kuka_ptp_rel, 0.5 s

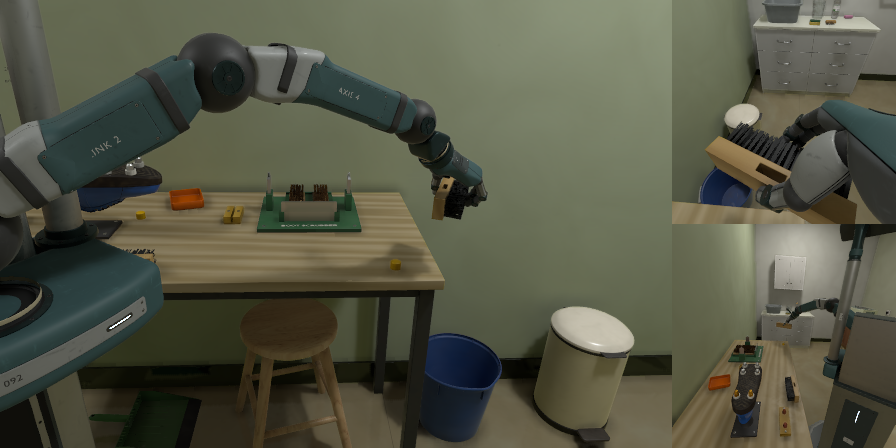R joints -64 56 55 25 59, 384 740 181, -32 52 -79, 93 34 -15, 52, tips 15 13 124, 21 81 125, 4 81 125. Torso joints 588. Base. Camera 667 -195 522, -47 78 -40, 85 53 2

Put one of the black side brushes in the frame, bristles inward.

PTP_REL {A1 0.03, A2 0.28, A3 -0.47, A4 0.29, A5 0.16}
GRIP(37.6)
SET_base({forward -117.3, left -13.7, turn_left 13.71})
